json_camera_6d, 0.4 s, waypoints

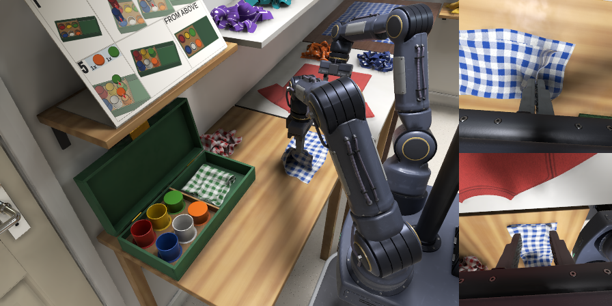R 375 -216 1289, -14 95 29, 87 26 -42, 41. L 230 -16 1128, 8 77 64, -49 59 -64, 2. Base. Camera 802, -8 -77 -64
{"right": {"position": [0.375, -0.216, 1.289], "rotation": [0.473, -0.187, 0.861, 0.869, 0.259, -0.421], "gripper": 0.041}, "left": {"position": [0.230, -0.016, 1.128], "rotation": [0.870, 0.256, -0.422, -0.486, 0.590, -0.645], "gripper": 0.002}, "base": [0.000, 0.000, 0.000]}

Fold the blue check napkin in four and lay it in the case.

{"right": {"position": [0.375, -0.215, 1.289], "rotation": [0.473, -0.187, 0.861, 0.869, 0.259, -0.421], "gripper": 0.041}, "left": {"position": [0.235, -0.032, 1.129], "rotation": [0.870, 0.254, -0.422, -0.485, 0.589, -0.646], "gripper": 0.005}, "base": [0.000, 0.000, 0.000]}
